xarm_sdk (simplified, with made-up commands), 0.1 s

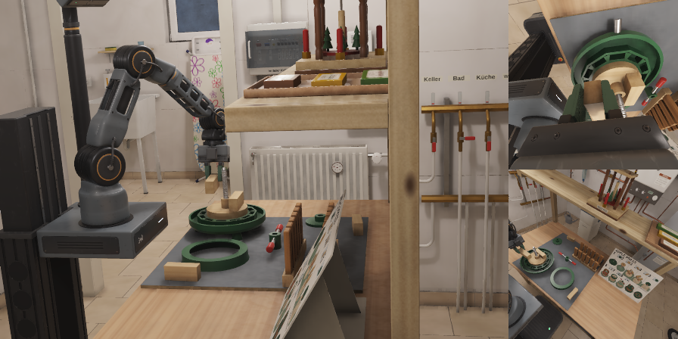R 320 274 161, 1 -25 -97, 100 7 0, 27. Base. Camera 874 -1728 657, -20 95 -22, 98 19 -6
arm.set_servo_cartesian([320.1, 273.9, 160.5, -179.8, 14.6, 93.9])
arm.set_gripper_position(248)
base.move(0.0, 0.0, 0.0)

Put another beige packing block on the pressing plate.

arm.set_servo_cartesian([336.5, 245.7, 139.0, -179.4, 14.8, 91.3])
arm.set_gripper_position(157)
